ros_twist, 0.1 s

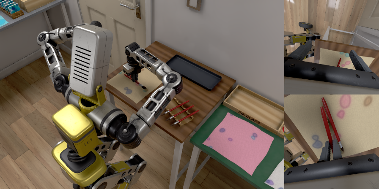R 375 71 52, 0 0 -100, 99 -15 -1, 9. L 322 282 112, 0 0 -100, 100 -1 0, 110. Base. Camera -275 -635 1004, 47 47 -75, 68 -73 -3

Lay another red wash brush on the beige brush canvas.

right_twist: {linear: {x: -0.010, y: 0.063, z: -0.088}, angular: {x: 0.00, y: 0.01, z: 0.43}}
right_gripper: {position: 0.000}
left_twist: {linear: {x: 0.000, y: 0.000, z: 0.000}, angular: {x: 0.00, y: 0.00, z: 0.00}}
left_gripper: {position: 0.110}
cmd_vel: {linear: {x: 0.000, y: 0.000}, angular: {z: 0.00}}
